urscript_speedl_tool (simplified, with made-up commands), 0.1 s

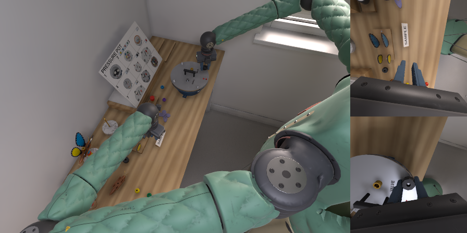R 145 961 905, 0 100 0, 99 0 14, 30. L -135 893 416, 0 100 0, 82 0 -57, 18. Base. Camera 1073, -4 86 50, 100 4 0

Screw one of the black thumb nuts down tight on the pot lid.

right: speedl(in_tool([0.001, 0.005, 0.001, 0.01, 0.00, 1.00]), a=5)
right: rq_move(207)
left: speedl(in_tool([0.000, 0.000, 0.000, 0.00, 0.00, 0.00]), a=5)
left: rq_move(213)
set_base([0.000, 0.000, 0.00])
